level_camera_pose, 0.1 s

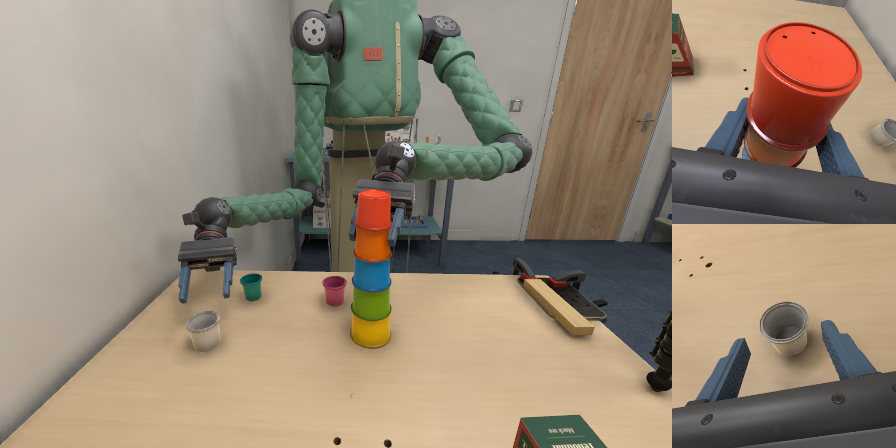R -270 343 528, 16 51 -84, -98 0 -18, 71. L 60 211 499, -32 48 -82, -93 -1 36, 59. Camera 426, -1 35 94, 100 2 0
R433586382516551416402500482071 L515553375468548418407499536059

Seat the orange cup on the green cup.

L515553375468549419407499536086
